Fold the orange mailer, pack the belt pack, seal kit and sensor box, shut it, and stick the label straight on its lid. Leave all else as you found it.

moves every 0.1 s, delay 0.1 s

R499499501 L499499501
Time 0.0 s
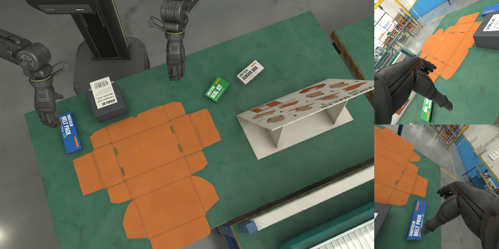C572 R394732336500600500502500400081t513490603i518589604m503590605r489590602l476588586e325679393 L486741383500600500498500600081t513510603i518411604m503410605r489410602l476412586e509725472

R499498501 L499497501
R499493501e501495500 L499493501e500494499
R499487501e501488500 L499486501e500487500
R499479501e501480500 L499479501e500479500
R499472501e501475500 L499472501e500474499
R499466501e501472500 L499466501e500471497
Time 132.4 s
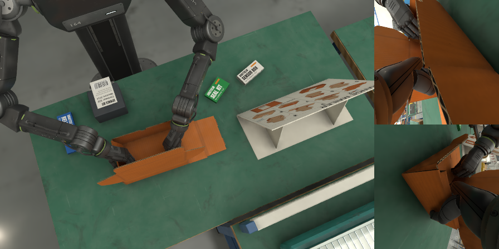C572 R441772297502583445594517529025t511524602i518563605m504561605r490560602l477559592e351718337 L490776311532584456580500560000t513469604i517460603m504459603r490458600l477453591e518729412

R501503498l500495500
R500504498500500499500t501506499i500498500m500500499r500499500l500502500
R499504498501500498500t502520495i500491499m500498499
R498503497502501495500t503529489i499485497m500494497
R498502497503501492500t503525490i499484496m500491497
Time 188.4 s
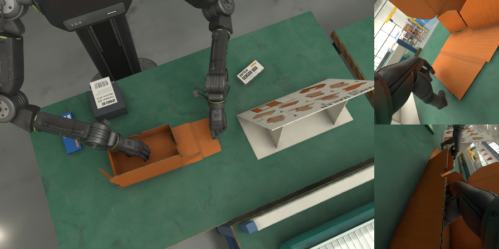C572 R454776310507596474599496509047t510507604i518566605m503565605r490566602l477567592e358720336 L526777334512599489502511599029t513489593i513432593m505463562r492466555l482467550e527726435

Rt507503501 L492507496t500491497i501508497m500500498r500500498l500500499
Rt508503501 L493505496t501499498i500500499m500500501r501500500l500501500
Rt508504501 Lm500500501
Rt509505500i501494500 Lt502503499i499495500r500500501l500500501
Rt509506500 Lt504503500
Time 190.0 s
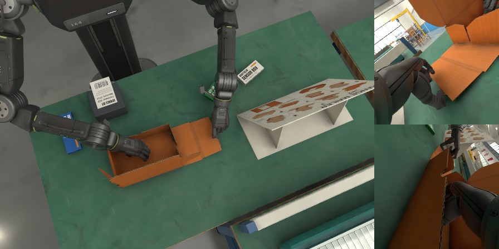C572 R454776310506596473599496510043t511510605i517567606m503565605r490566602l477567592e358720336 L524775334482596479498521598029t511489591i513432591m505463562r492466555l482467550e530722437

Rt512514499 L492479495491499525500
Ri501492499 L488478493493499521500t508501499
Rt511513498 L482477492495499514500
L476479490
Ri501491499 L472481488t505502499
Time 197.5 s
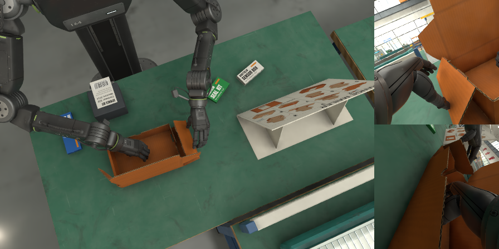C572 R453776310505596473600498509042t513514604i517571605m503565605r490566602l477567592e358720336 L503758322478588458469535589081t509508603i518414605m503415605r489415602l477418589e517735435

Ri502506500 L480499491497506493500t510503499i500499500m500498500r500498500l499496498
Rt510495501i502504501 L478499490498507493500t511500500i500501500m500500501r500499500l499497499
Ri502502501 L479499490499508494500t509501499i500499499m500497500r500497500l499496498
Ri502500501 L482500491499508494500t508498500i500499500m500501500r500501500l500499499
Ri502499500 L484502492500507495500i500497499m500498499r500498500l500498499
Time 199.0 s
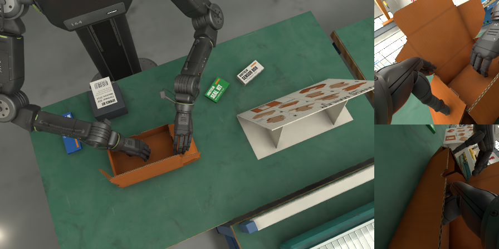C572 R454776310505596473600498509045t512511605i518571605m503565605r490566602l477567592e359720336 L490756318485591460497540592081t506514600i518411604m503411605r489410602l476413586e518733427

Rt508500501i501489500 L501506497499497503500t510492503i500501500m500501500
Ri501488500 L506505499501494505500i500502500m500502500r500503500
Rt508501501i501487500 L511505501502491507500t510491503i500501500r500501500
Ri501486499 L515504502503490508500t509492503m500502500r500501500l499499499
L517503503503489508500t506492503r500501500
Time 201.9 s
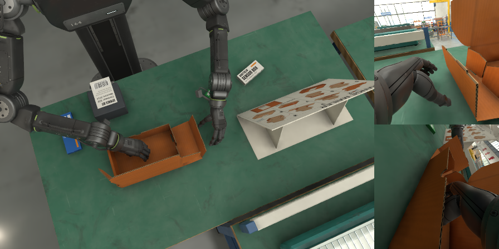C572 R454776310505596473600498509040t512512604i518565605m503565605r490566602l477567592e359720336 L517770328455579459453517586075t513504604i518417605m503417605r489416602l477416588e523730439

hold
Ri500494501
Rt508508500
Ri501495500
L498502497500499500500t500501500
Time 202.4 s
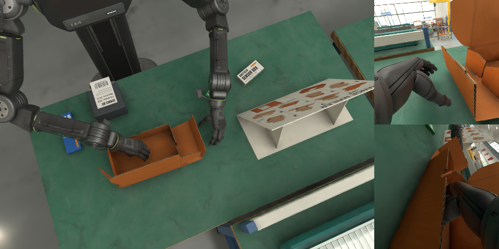C572 R453775310506596474599496510040t512513605i517564606m503565605r490566602l477567592e358720336 L517770328455579459453517586075t513504604i518417605m503417605r489416602l477416588e523730439

L490507495500497501500
L482510492499495501500t500501500i500499500m500499500r500499500
Rt508508499i501496499 L479509492498493500500t500501500
L481505493497492498500t500501500i500499500m500499500r500499500l500499500
L485499494497493495500m500499500r500499500
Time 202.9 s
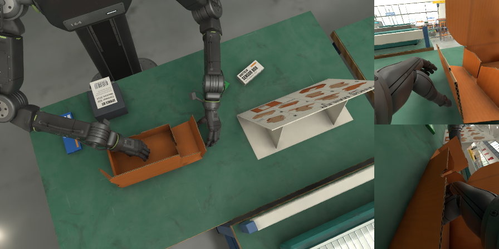C572 R453776310505596473600497509040t512513604i518565605m503565605r490566602l477567592e358720336 L512772326456578456448518584077t513506604i518416605m503416605r489415602l477416588e518734438

Rt508508500 L488495494496496493500t500501500i500499500m500499500r500499500
L489492495497499491500e485510502
L490489494497501490500m500499500r500499500l500498499e490506501
L491488495497502489500t502501500e493505501
L491488495497502489500t503501500i500499500m500499500r500499500e493504500
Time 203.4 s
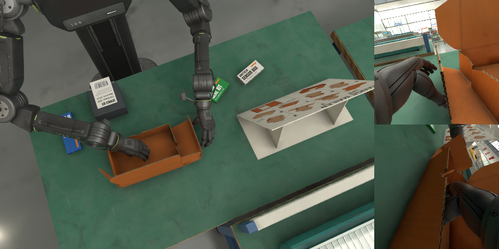C572 R453776310505596473600498509040t512513604i518566605m503565605r490566602l477567592e358720336 L508769325466580450448528581080t510507604i518414605m503415605r489414602l477416588e509740439

Ri500495501 L490488494497503489500t504501500
L489488494497504489500t505501500m500499500r500499500
L487488493498505489500
L486489493499506490500t506502500m500499500l500499500
L485490492499506490500
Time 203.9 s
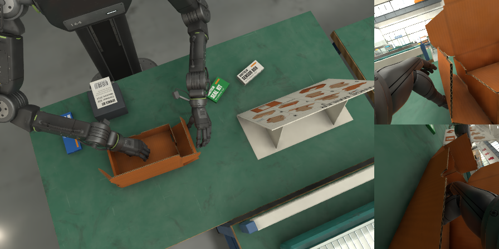C572 R453776310505596473600497509040t512513605i517565605m503565605r490566602l477567592e358720336 L505764323476582449457538582081t510507604i518413605m503414605r489413602l477414587e508741439

L485491492500506490500t506502500i500499500m500499500r500499500
Ri501496501 L485491492500507491500t506502500
L485492492500508491500m500499500l499498499
Ri501497500 L485493491500508493500
L485495491501509494500t504502499m500499500r500499500
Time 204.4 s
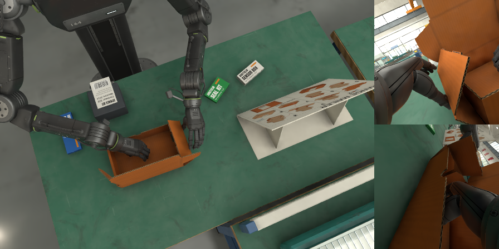C572 R453775310506596473599497510040t512513605i518565606m503565605r490566602l477567592e358720336 L499760321482585450470543585081t514509604i518412605m503413605r489412602l477414587e509740437

L485495491501509494500t503502499
L485496492502509495500t502502499i500499500
L486497492502509495500t503502500
L487498493503508496500m500499500l500499499
L488499493503508496500t502501500
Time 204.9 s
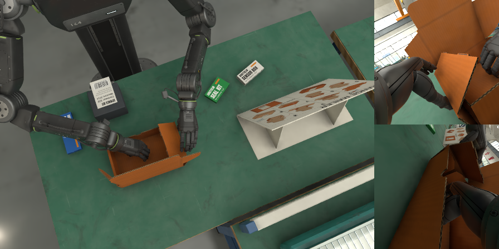C572 R453776310505596473600497509040t512513605i518566605m503565605r490566602l477567592e358720336 L494758319483587453484544588081t514511603i518413605m503412605r489411602l476413586e512738433

L488500493504507496500t501501500r500499500
L488500493504507496500l500498499
L489500493503506496500t501500500
Rt508507500
Lt502499500
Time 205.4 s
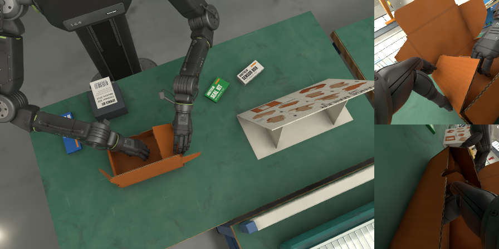C572 R453776310505596473600497509040t512513605i518566605m503565605r490566602l477567592e358720336 L489757318484590459495541591081t512512603i518413605m503411605r489410602l476413586e515736428

L499501497501501500500
hold
Lt504498500
hold
hold
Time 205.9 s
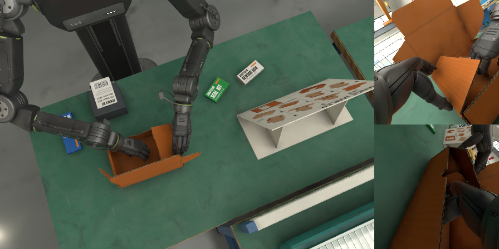C572 R453776310505596473600498509040t512513605i518566605m503565605r490566602l477567592e358720336 L489757317484590459496541591081t513511603i518413605m503411605r489410602l476412586e516735427

Lt504498501
Lt504497501
Lt504496501
Ri501497501
Rt508506499 Lt502497500
hold
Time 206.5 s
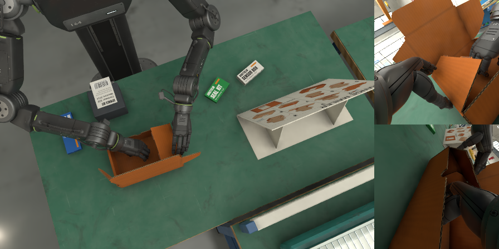C572 R453776310505596473600497509040t512513605i518565605m503565605r490566602l477567592e358720336 L489757317484590459496540591081t514509603i518413605m503411605r489410602l476412586e516735427

hold
Lt502498500
Ri501498500
Lt502499500
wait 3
Rt508506501
hold
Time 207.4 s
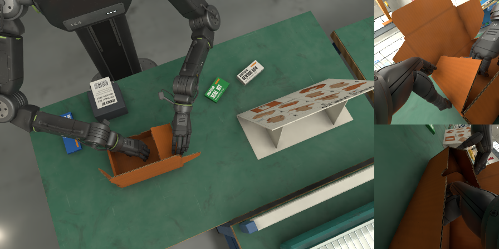C572 R453776310506596473600497509040t512513604i518566605m503565605r490566602l477567592e358720336 L489757317484590459496540591081t513508603i518413605m503411605r489410602l476412586e516735427

hold
hold
Lt502499500
hold
Ri500497501
hold
hold
Ri501498501
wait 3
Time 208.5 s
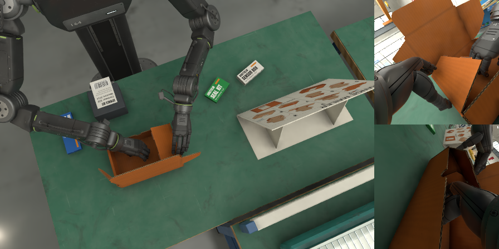C572 R453775310505596473600497509040t512513605i518565606m503565605r490566602l477567592e358720336 L489757317484590459496541591081t513508602i518413605m503411605r489410602l476412586e516735427

hold
hold
hold
Rt508505499i501499500
hold
hold
hold
hold
hold
Rt508505501
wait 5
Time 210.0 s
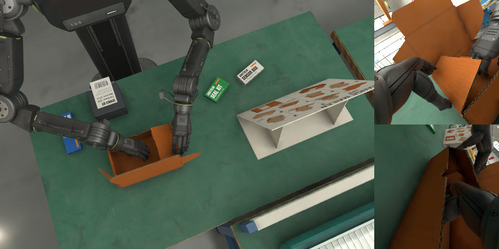C572 R453776310505596473600497509040t512513605i518566605m503565605r490566602l477567592e358720336 L489757317484590459496541591081t513508602i518413605m503411605r489410602l476412586e516735427

hold
hold
Ri501499501
hold
hold
Rt508504500 Lt503499501
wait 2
L498502497500505497500t503497501i499500500m500501500r500502500l500501501
L496502495498510495500t502495501i500502501m500503500r500504500l500502501
L494502494497515492500
L494503494497517491500t501495502i500502500
L494503493497518491500t500496502i500502500m500503500r500503500l500502501
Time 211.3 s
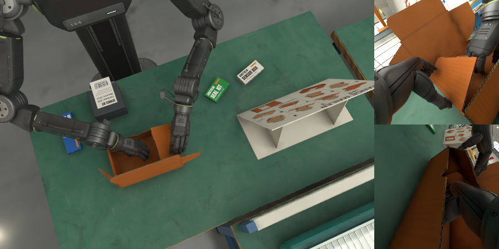C572 R453776310505596473600497509040t512513604i518565605m503565605r490566602l477567592e358720336 L487757317485590459508542590081t513508603i518415605m503414605r489414602l476415587e519733426

L495503493497519490500t500494502l500499500
L497503493497519490500t500496501i500502500m500499500r500504500l500501501
L498504494497519490500t501484502i500506501m500502500r500505500l500505502
L498504494498518490500t502472501i500513502m500506500
L498504494498518490500t502463498i500517502m500510500r500502500
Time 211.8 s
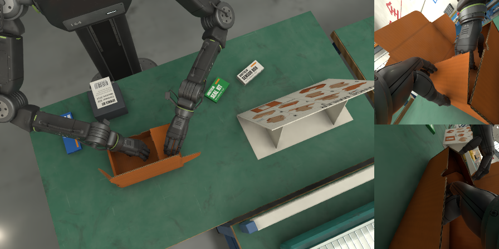C572 R453776310505596473600497509040t512513604i518565605m503565605r490566602l477567592e358720336 L486758315487590459536543583071t511501605i517420606m503416605r489420602l476418589e527724421

Rt508504500i501500501 L498503493498517490500t503467497
L498503493497517492500t504469495i500511499m500506500r500503500l500502501
L498502492497516493500t505472494i500508498m500504500r500504500l500503502
L498502492497515494500t505468490i500514495m500512498r500506500l501505502
Ri503502501 L497501492497515494500t504472492m500513498r500510500l501509501
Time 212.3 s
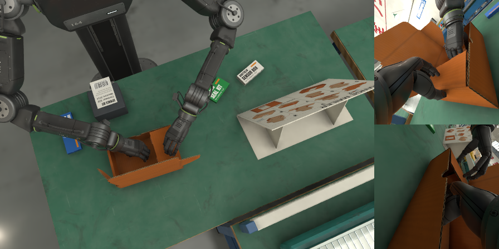C572 R454776309505596473600497509040t512512604i516564605m503565605r490566602l477567592e358720336 L486759315489591459559539571041t510486605i517438606m503428605r489424602l476422591e532714415

L496501493497515494500t503479494i500505498m500508499r500511500l500509501e500492487
Rt508506500 L495501493497515494500t503488497i500497501m500500501r500505500l499504500e498497489
Ri504503500 L495500493497515495500t502496499i500493502r500503500l500503500e496501490
Rt509506500 L496501494498514495500t500507500i501486502m500492501r500495500l500496500
Rt509506500i504502500 L497502494498512496500t499502500i501492501m500498501r501500500l501500500
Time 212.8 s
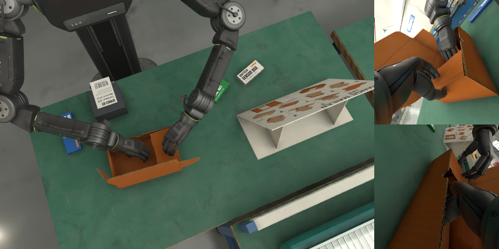C572 R453776309504596473600498509040t511513604i517566605m503565605r490566602l477567592e358720336 L486759313489590458574536556037t513487604i517440605m503436605r489434602l477432592e533711411

L498503495499510496500t499506500i501489500m500494500r500495500l500495500
Ri503501501 L499503496499508496500t500502500i500494500m500498500r500499500l500499500
Ri503500501 L500503497499507495500t500504500i500493500m500496500r500496500l500497500
Rt509504501 L501502497499507495500t500501500r500498500
Rt510504501 L501502497499507495500m500499500
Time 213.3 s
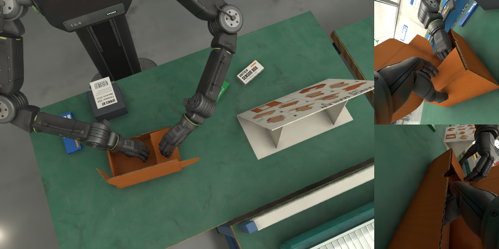C572 R453776309504596473600499508040t512514604i518567606m503565605r490566602l477567592e358720336 L485760312489590458583532546054t513493604i518426605m503429605r490429602l477427592e531712408

Ri502500500 L500502497500507495500t500499500i500501500l500501500
Ri502500500 L500502496500507495500t500495500m500501500
L500502497500507495500t501491500i500505500m500502500
Ri501500500 Lt500501500i500504500m500501500
L500502498t500503500m500499500
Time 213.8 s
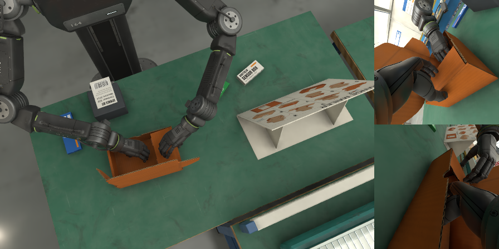C572 R453776309503596473600499509040t511513604i519566606m503565605r490566602l477567592e359720335 L486760312491590458589527537049t513489604i518427605m503430605r490428602l477427592e530712406

Li500503500m500499500
Ri500499500
Rt511504501
hold
hold
hold
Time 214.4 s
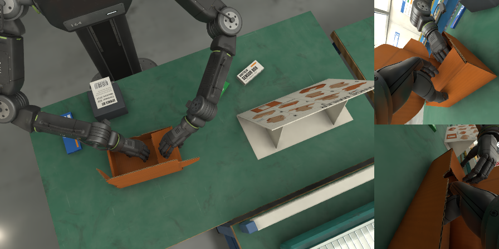C572 R453776309503596473600500509040t511513605i518566605m503565605r490566602l477567592e359720335 L486760312491590458590526536051t513493604i517430605m503429605r490428602l477427592e530712405

Rt512505501
L500502499
Li501500500
Ri500499500
Rt513504500
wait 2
L499505495499502494500t500499500i500501500m500501500r500501500
Ri500499501 L499509492499503489500t500498500i500502500m500502500r500502500l500502500
L498513489498503485500t500492500i500504500
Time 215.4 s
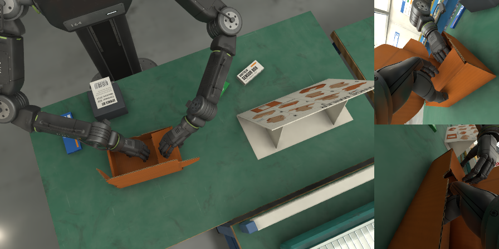C572 R453776309503596473600500509040t510513605i518566605m503565605r490566602l477567592e359720335 L486761312492590458590525536051t513493604i518429605m503429605r490428602l477427592e530712405

Rt513505500 L497514488498503483500t501483498i499508499m500504499r500506500l500506500
L498515490498502482500t502474495i499514499m500506499
Rt514505499 L498514493499502482500t502470493i499515498m500507499
L497516494499501482500t501473493i500512498
L496517495500501483500t501472492i500513497m500506499r500505500l500504500e495495488
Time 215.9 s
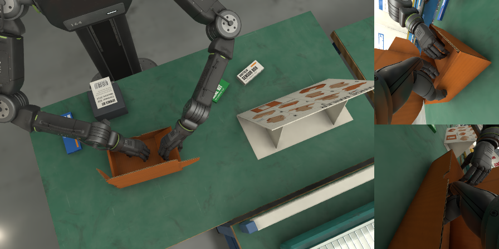C572 R453776310504596473600499509041t510512605i517565606m503565605r490566602l477567592e359720335 L487765309510589455594506532036t514485604i517437605m503436604r490434602l477434592e529709401

Ri501501500 L497516495500501486500t501476493i500509498e495497491
Rt515507500 L498514496500501490500t503475493i500508499e496498493
Rt515508500 L499513497500501493500t503474492i500506499m500502500
L499512497500501494500t504474492
Ri501501501 L500512498500501495500
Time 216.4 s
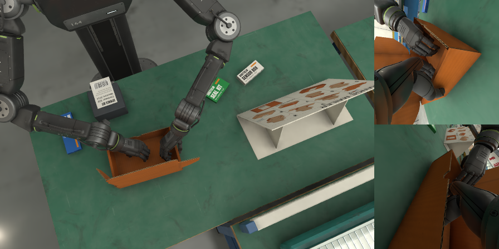C572 R453776310504596473600499509041t510512604i517565605m503565605r490566602l477567592e359720336 L488768309526585455594488532023t511480603i517448603m503442603r490439602l477437592e528708398

L500513498500500495500t505470490i500508498m500506499r500505500l500505500
Rt515507500 L501513498t505470489i500510498m500507499r500507500l500507500
Rt516507500 L502514498i500510497m500505499
L504515498501501500500
L505515498501501501500
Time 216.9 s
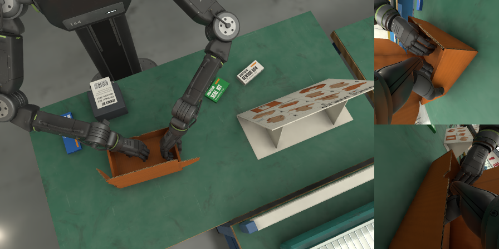C572 R453776310504596473600498509040t510514604i517567606m503565605r490566602l477567592e359720336 L488769309531583453593484532018t510478603i516447603m503448603r490445602l477443592e528708398

Rt516505499i501499500 L505514498500501504500
Ri502498500 L506514498500500507500
L506513498499500509500
Ri502497500 L507512498499500510500
L506511498498500510500
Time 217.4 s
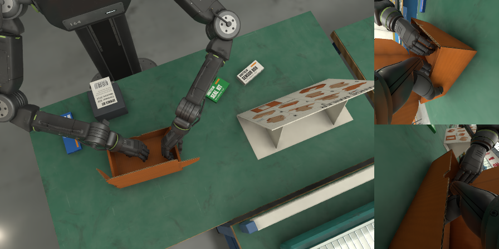C572 R453776309505596473600498509040t510514604i518567605m503565605r490566602l477567592e359720336 L489769310525584451594490532018t509476602i516445603m503446603r490446602l477444592e529708400

Rt516504500i501497500 L506510498498500510500
L506510498498500510500
Rt517504500i501496501 L506509498498500510500
L506508498498500510500t507477491r500504499
L506508498498500510500
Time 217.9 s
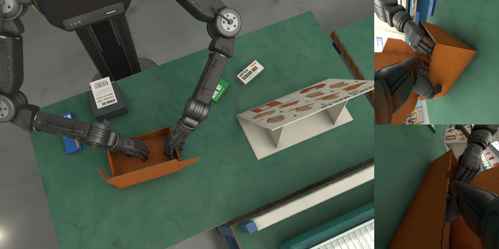C572 R453776309505596473600498509040t511513604i518567605m503565605r490566602l477567592e359720336 L490769310513584448595504531016t508472601i517442604m503443604r490445603l477444592e530710403

hold
Ri501497500
L503507497500499502500
hold
L503507497t507481492i500516495m500508497r501507498
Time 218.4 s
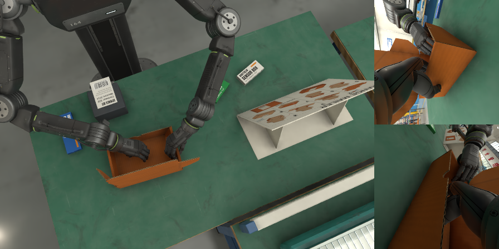C572 R453776309505596473600497510040t511513604i518566605m503565605r490566602l477567592e358720336 L490769310506584446594513531015t508470601i517442605m503442605r489444603l477444592e530713406

hold
Rt517505500 L502507497501500500500t507484494i500514496m500507498
L500508497503500496500t507489497i500512497m501505498r500506498
L498508496504500491500t506492499i500510498m501504499e501488487
L496509495505499487500t506494499i500508498r500505498
L495509495505499486500t505494499i500507499m500502500r500503499
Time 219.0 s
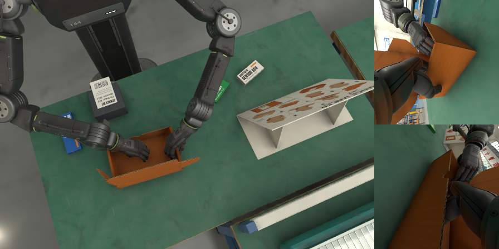C572 R453776309505596473600498509040t511513605i518566605m503565605r490566602l477567592e359720336 L490769310509584446595510531016t509471602i517442605m504443604r490445603l477444592e530712405

Ri501496500 L496511496t504494498i500505499m499500500r500501500
L498513496503500494500t504493499i500503500m500499501r500499501
Rt517506499 L499514497t503493499
Ri501497501 L500514498i501503500m500499501r500501500
L500515498t502492498i501503500m500499500
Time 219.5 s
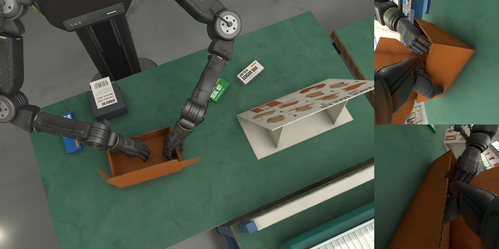C572 R453776309505596473600498510041t511512605i518565605m503565605r490566602l477567592e359720335 L489772309519584450595497532021t510476604i517442605m504443605r490446603l477444592e530708400

L500515498t502493498r500501499
L500516498
L500517498t504493499i500506499m500501500
Rt517507499 L500516498
hold
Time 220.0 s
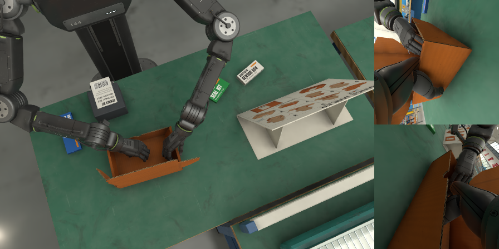C572 R453776309506596473599497510041t511512605i518565605m503565605r490566602l477567592e358720336 L489774309519584450595498531024t510478604i517441605m503442605r489445602l477444592e529709400

hold
hold
hold
L502508499t503489497i501508498m500503499
Ri501498501 L502505499t504479493i500513496m500505498
Rt517508499 L503503499t505471489i500517495m500508498r501503499
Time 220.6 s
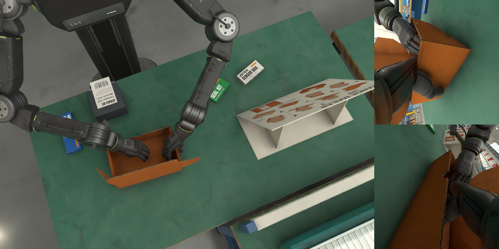C572 R453776309506596473599497510041t511512605i518565605m503565605r490566602l477567592e358720336 L489774309518584449595498531024t510478604i517441605m503442605r489445602l477444592e528710400

Rt517508498 L504500499m500507498r501504499
Ri500498500 L504500499t505473489i500517495
Rt516508498 L503499499501499500500m501507497
Ri500499500 L503499500t504479491i500514496m501506498
L503499500500499501500t503485495i500510498m500503499
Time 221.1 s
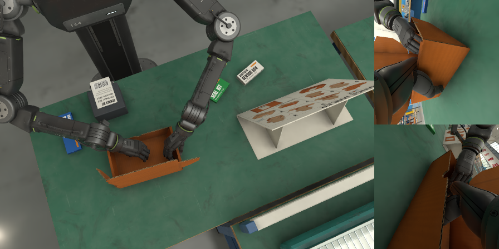C572 R453776309506596473599497510040t513513604i518565605m503565605r490566602l477567592e358720336 L489774309519585450595497531018t511474603i517443605m503444604r490446602l477444592e529709400

L504499500t503484494i500511497m500504499
Rt514507500 L504499501499500502500t503481492i500513496m500505498
L505499501t503478490i500515495r500504499
Rt514506500 L505498501t503477490m500506497r500505499
Ri500497501 Lt503475489i500519494m500510497l500502500
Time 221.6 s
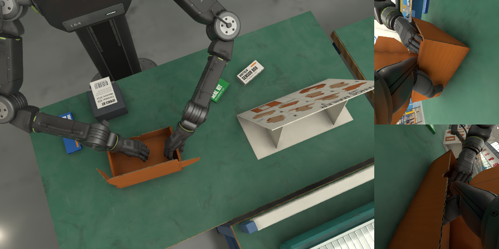C572 R453776309505596473599497510039t513514604i518567605m503565605r490566602l477567592e358720335 L490774309518585450595498531016t512472603i517443605m504444605r490446602l477444592e529710401

Ll500504500
Lm500510497r500506498
Rt513505500 L504499501t503475488i498518494m500509497l500504500
Ri500497500 L504499501499500502500
hold
